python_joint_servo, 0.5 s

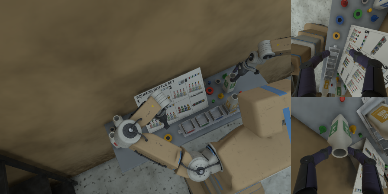R joints 103 37 -122 105 -45 -4 21, 443 -212 961, 25 24 -94, -70 71 0, 30, tips 0 -23 145, 0 24 146. L joints 125 45 -121 123 -72 17 0, 331 303 1059, 0 -1 -100, 96 28 0, 45, tips 0 31 146, 0 -31 146. Torso joints 581. Base. Camera -113 416 2286, 45 -7 -89, -40 -91 -13
right.servo_j([1.796, 0.647, -2.135, 1.829, -0.781, -0.069, 0.363])
right.gripper.move(0.030)
right.move_thumb(0.000, -0.023, 0.145)
right.move_index(0.000, 0.024, 0.146)
left.servo_j([2.175, 0.784, -2.108, 2.142, -1.264, 0.296, 0.003])
left.gripper.move(0.045)
left.move_thumb(0.000, 0.031, 0.146)
left.move_index(0.000, -0.031, 0.146)
torso.move(0.581)
base.move(0.000, 0.000, 0.000)

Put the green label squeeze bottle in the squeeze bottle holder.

right.servo_j([1.935, 0.530, -2.011, 2.000, -0.936, -0.044, 0.670])
right.gripper.move(0.016)
right.move_thumb(0.000, 0.000, 0.136)
right.move_index(0.000, -0.009, 0.131)
